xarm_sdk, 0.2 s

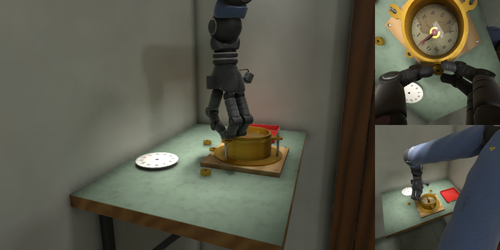R 663 62 83, 0 0 -100, -99 -12 0, 14, tips 0 -20 158, 15 17 160, -15 18 160. Base. Camera 41 374 279, 92 -31 -23, -33 -94 -3
arm.set_servo_cartesian([663.1, 61.7, 82.8, 179.9, -0.2, -83.2])
arm.set_gripper_position(81)
arm.move_thumb(0.0, -19.6, 158.0)
arm.move_index(15.2, 17.3, 160.0)
arm.move_middle(-15.2, 17.5, 160.3)
base.move(0.0, 0.0, 0.0)

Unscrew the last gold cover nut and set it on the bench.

arm.set_servo_cartesian([661.8, 62.2, 81.6, 179.8, 0.0, -57.4])
arm.set_gripper_position(0)
arm.move_thumb(0.0, -10.6, 154.0)
arm.move_index(15.2, 9.0, 155.3)
arm.move_middle(-15.2, 9.5, 156.3)
